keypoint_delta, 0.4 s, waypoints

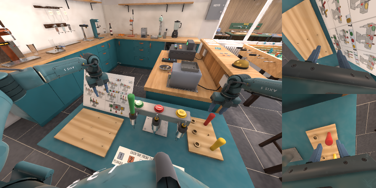R 444 439 363, 0 100 -1, 96 0 -29, 46. L -248 381 466, 0 100 -1, 80 0 60, 54. Base. Head 11 40. Camera 591, 0 64 77, 100 0 0

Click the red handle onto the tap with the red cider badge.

R498559498500499501500499501 L500500500 B500500500
